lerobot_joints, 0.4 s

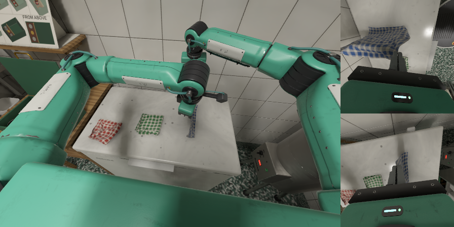R joints 94 12 -92 70 -96 87 58, 719 -15 252, 17 -4 -98, 1 -100 4, 2. L joints 87 18 -83 120 -106 98 -6, 465 -14 254, 27 -3 -96, -93 26 -27, 2. Torso joints 720. Base. Head 9 52. Camera 132 11 654, 61 9 -79, 15 -99 0
{"right_j1.pos": 93.7, "right_j2.pos": 11.7, "right_j3.pos": -91.5, "right_j4.pos": 69.8, "right_j5.pos": -96.0, "right_j6.pos": 87.0, "right_j7.pos": 57.7, "right_grip.pos": 2, "left_j1.pos": 86.7, "left_j2.pos": 18.2, "left_j3.pos": -82.7, "left_j4.pos": 119.9, "left_j5.pos": -106.0, "left_j6.pos": 98.2, "left_j7.pos": -6.2, "left_grip.pos": 1, "t1.pos": 720.4, "forward.pos": 0.0, "left.pos": 0.0, "turn_left.pos": 0.0, "pan.pos": 8.6, "tilt.pos": 51.6}

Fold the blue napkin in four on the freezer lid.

{"right_j1.pos": 98.2, "right_j2.pos": 11.6, "right_j3.pos": -89.8, "right_j4.pos": 71.6, "right_j5.pos": -91.9, "right_j6.pos": 89.9, "right_j7.pos": 59.4, "right_grip.pos": 3, "left_j1.pos": 96.6, "left_j2.pos": 18.9, "left_j3.pos": -82.4, "left_j4.pos": 120.9, "left_j5.pos": -94.3, "left_j6.pos": 98.4, "left_j7.pos": -3.3, "left_grip.pos": 2, "t1.pos": 721.3, "forward.pos": 0.0, "left.pos": -0.1, "turn_left.pos": 0.0, "pan.pos": 8.6, "tilt.pos": 51.6}
